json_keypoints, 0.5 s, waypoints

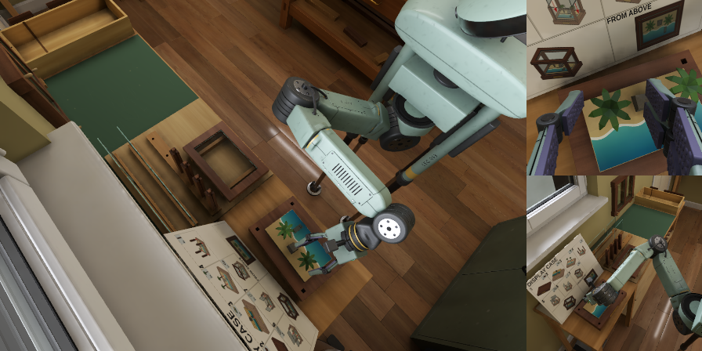R 682 103 140, 53 -22 -82, -38 -93 1, 64. Base. Camera 878 69 894, -30 -27 -91, -76 64 7
{"arm": {"points": [618.1, 129.1, 238.2, 697.9, 141.5, 140.0, 666.3, 63.5, 140.5]}, "base": [0.0, 0.0, 0.000]}

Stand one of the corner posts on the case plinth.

{"arm": {"points": [687.2, -43.6, 288.2, 757.4, -61.2, 183.7, 693.7, -116.2, 184.0]}}
